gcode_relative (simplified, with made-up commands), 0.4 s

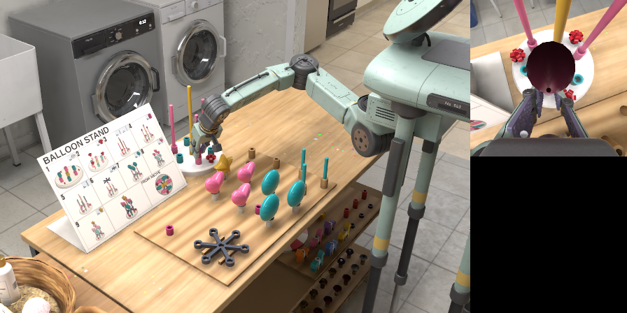R 764 189 84, 47 -17 -87, -34 -94 0, 19. Base. Camera -307 1350 1068, 52 -66 -54, -79 -62 -1

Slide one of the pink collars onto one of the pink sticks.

G91 G1 X0.5 Y0.8 Z0.4 A0.0 B0.0 C-0.5 S35.6
